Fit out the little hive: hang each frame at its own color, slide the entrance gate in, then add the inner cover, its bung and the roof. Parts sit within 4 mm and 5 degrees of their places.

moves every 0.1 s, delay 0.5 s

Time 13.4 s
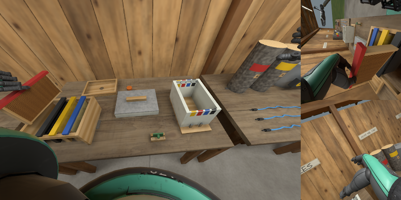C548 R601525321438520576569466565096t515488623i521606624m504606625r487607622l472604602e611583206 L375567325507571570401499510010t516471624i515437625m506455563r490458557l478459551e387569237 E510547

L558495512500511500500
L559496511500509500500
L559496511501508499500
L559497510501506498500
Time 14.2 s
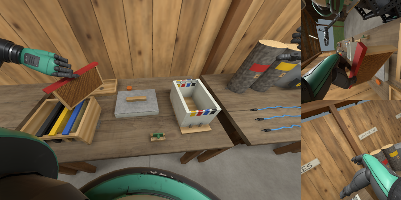C548 R601525321438520576569466565096t515488623i521606624m504606625r487607622l472604602e610583206 L429561338534572561413499549010t516471624i515437625m506455563r490457556l478459551e383559251 E510547

L545498507501499499500
L551498508501498499500
L558499508500497499500
L562499508500495499500
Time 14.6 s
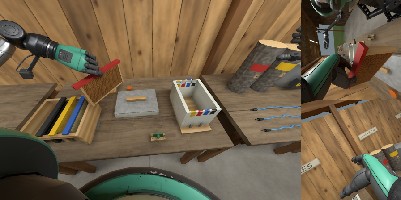C548 R601525321438520576569467564096t515488623i521606624m504606625r487607622l472604602e610583206 L453560341538572559416499554010t516471624i515437625m506455563r490457556l478459551e382548259 E510547

L563499508501493499500
L563499506501492499500
L563499505501491499500
L563500505501490499500
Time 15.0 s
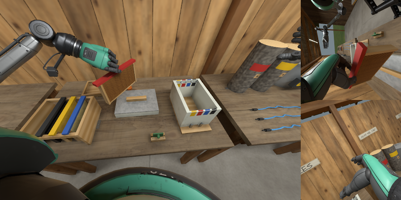C548 R601525321438520576569466564096t515488623i521606624m504606625r487607622l472604602e611583206 L473560344536572559415499553010t516471624i515437625m506455563r490457556l478459551e390554273 E510547

L564501505501488499500
L564501505501487499500
L564501504501486499500
L564502503501485499500t500481494
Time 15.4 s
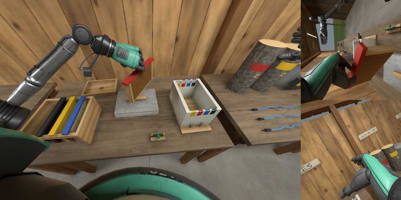C548 R601525321438520576569466565096t515488623i521606624m504606625r487607622l472604602e611583206 L496561347531572562411499545010t516471624i515437625m506455563r490457556l478459551e401559285 E510547

L564504501501484499500
L563505500501483499500
L556507498502484500500
L546507496502487500500
